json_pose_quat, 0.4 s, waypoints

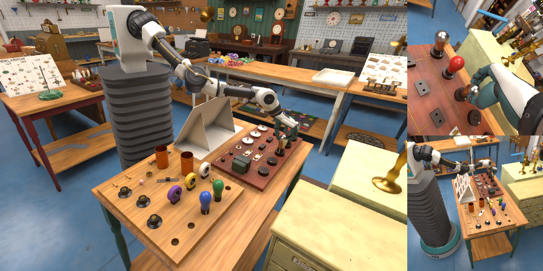R 447 -696 94, 1 -4 -100, 77 -64 3, 30, tips 15 23 124, 24 67 125, 6 69 124, -10 43 56, -22 42 51. Base. Camera -303 -1215 597, 44 73 -51, 86 -51 1
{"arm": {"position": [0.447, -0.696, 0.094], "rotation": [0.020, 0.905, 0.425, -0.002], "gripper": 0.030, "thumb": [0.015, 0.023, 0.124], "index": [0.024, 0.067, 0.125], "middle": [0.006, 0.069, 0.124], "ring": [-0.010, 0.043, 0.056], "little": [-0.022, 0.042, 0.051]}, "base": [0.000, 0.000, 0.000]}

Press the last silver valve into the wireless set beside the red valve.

{"arm": {"position": [0.447, -0.696, 0.088], "rotation": [0.016, 0.905, 0.426, -0.005], "gripper": 0.045, "thumb": [0.015, 0.014, 0.124], "index": [0.024, 0.077, 0.125], "middle": [0.006, 0.079, 0.124], "ring": [-0.010, 0.043, 0.057], "little": [-0.021, 0.041, 0.052]}, "base": [0.000, 0.000, 0.001]}
